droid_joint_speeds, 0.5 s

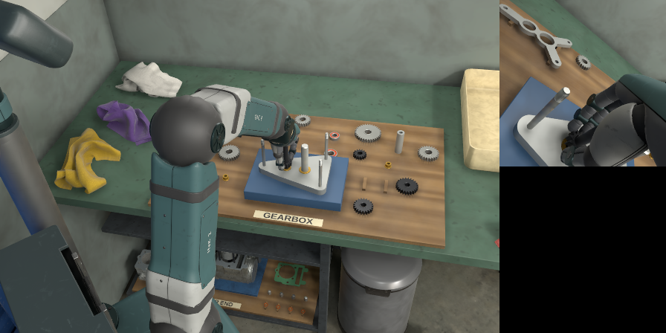R joints -34 13 117 13 3, 483 307 81, -2 3 -100, 85 52 0, 20, tips 14 26 125, 24 58 125, 6 64 126. Torso joints 479. Base. Camera -69 -478 930, 37 64 -67, 83 -55 -7

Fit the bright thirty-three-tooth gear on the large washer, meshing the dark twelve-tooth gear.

[0.05, -0.09, -0.41, 0.51, 0.00, 0.12, 0.001, -0.062, 0.000, -0.001, 0.074, 0.000, 0.000, 0.064, 0.000, 0.000, 0.000, 0.000, 0.000]
